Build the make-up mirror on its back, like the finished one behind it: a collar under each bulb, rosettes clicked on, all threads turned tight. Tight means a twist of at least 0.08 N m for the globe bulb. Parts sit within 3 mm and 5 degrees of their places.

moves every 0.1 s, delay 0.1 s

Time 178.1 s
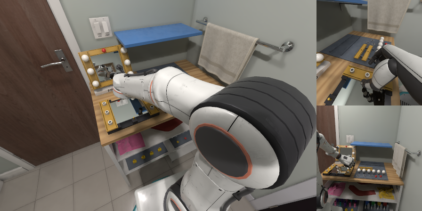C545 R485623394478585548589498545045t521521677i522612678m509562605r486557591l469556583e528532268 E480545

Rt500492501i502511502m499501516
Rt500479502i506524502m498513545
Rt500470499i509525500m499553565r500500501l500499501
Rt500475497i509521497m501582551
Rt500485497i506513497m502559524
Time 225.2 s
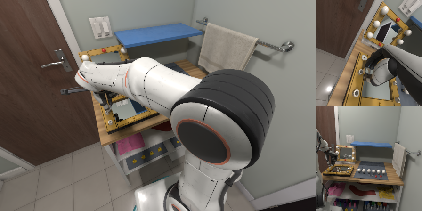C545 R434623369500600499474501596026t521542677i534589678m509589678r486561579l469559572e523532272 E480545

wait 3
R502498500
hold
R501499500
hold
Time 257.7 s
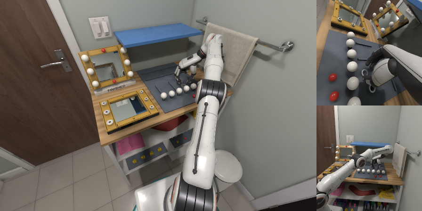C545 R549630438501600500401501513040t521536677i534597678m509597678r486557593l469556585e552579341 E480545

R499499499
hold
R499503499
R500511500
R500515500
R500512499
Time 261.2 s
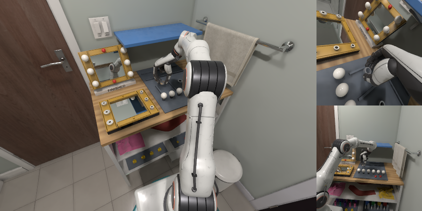C545 R508623428503600496411505546025t522543676i533590677m509591678r486561580l469559572e533550319 E480545

R451492480502512501500
R455494480502511501500
R459496481502511501500
R468499484502509501500
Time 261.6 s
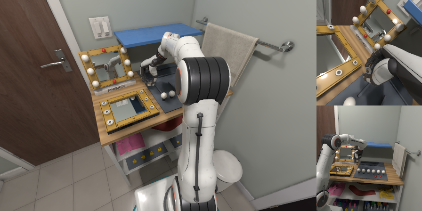C545 R485621419502600497423503563025t522543676i533590677m509591678r486561580l469559572e525540303 E480545

R478501488502507501500
R488503493502505501500
R494504496501504501500
R497503498
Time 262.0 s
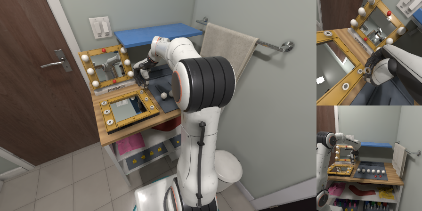C545 R478622416501600499428501569025t522543676i533590677m509591678r486561580l469559572e524538298 E480545

hold
R500499499501500500500
hold
hold
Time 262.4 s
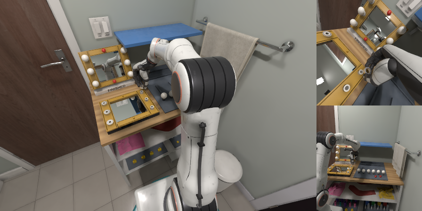C545 R477623416501600499429501570025t522543676i533590677m509591678r486561580l469559572e524538297 E480545

R501499499
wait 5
R501499499
R502499499
hold
hold
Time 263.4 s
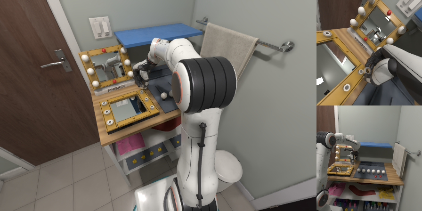C545 R478623416501600500429501570025t522543676i533590677m509591678r486561580l469559572e524538297 E480545

Rt499507498m500495498l500501500
R499499499499500500500
R497501496497500498500
R494503494496500495500
R493505494494500493500
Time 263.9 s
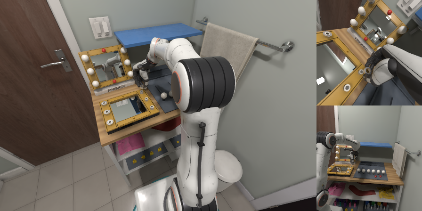C545 R477623415502600498429503570025t521543676i533590677m509591678r486561579l468560572e523538298 E480545

R494506495494500493500
R497506497495500494500
R499504498496500496500t500505499i500499500m500496499
R500503499r500500501l501499501
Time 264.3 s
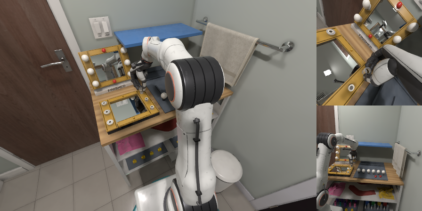C545 R475626413512599489430516570025t521543676i533590677m509591678r486561579l468560572e520540302 E480545

R500504499
R501503499
hold
R502500498
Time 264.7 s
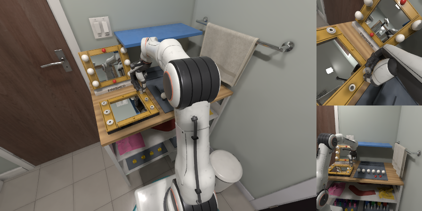C545 R475628413513598487430518569026t521543676i534590678m509591678r486561581l469559573e520540303 E480545

R503500497502500502500
R503500497504500504500
R504500497506500506500i500498500m500495498
R503501497507500508500t500506499
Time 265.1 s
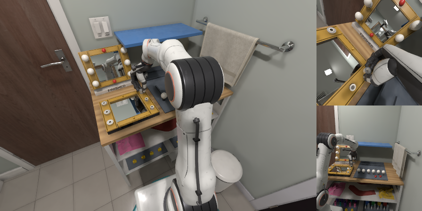C545 R475628412509599491430513570026t521543676i534590678m509591678r486561581l469559573e522539299 E480545

R503503497507500507500t500507498i500497499m500494497r500500499
R503504498505500504500l501500499
R501504499t500506499m500495499
Rt500504499i499499500m500496499l501500500
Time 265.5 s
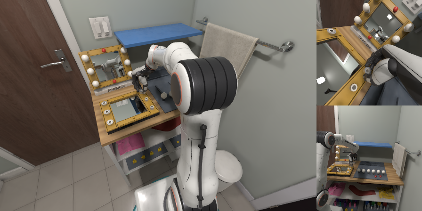C545 R476630412501600500429501570025t521543676i534589677m509590677r486560580l469559573e523537296 E480545

Rr499500501
R501499499t500505499l501500501
hold
Rt500504500m500497499l500500501
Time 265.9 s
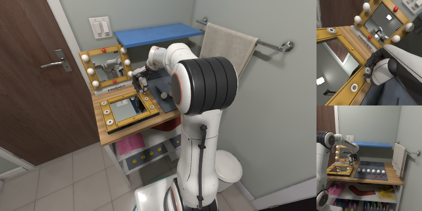C545 R476630412501600499429501570026t522543676i533590678m509591678r485560581l469559573e523537296 E480545

Rt500501500i500499500m500499500l500500499
Rt500499500i500501500m500501500l500500499
Rt500499500m500501500
Rt500498500i500502500m500502500
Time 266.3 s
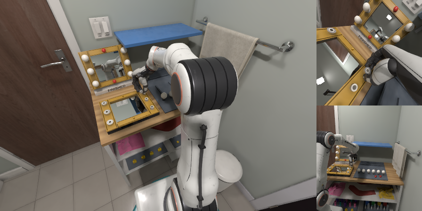C545 R476630412501600499429501570028t522542677i534590678m509591678r485560581l469559573e523537296 E480545

Rt500497500i500503500m500502500
Rm500502500
Rm500502500r500499503l501498503
Rt500499500i500501500r501497505l502497504
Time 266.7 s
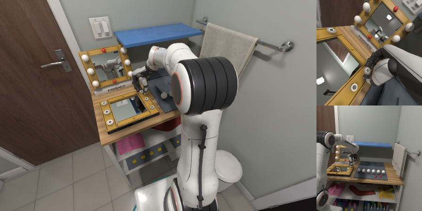C545 R476630412501600499429501570034t521539677i534594678m509594678r485560581l469559573e523537296 E480545

Rr501496506l501498507
R501498499t500498500i500502500m500502500r501497505
R501493500t500497500i500503500r500498504l500500503
R501488500r500500503l501500502
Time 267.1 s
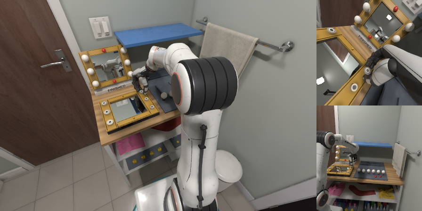C545 R476630412501600499429501570037t521538677i534595678m509596678r487556588l469556580e523537295 E480545

R504486503500501501500i500501500r500500503l501500502
R508487506500503501500l500500502
R517487512500504501500r499501502l500500503
R526489517500505501500r499501502
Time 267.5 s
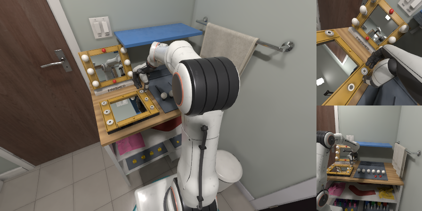C545 R478624414500600500431500572040t521536677i534597678m509597678r487556592l470556582e524537296 E480545

R534493522500506500500
R540497525500506499500r500501501
R543499526500506499500
R545501526500507499500
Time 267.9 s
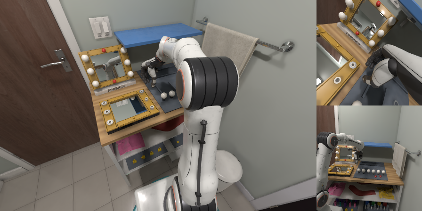C545 R494622424500600499438501578040t521536677i534597678m509597678r486557594l469556584e527540302 E480545

R545502525501507499500
R546503525501507499500
R545503525501507500500
R544503524501507500500
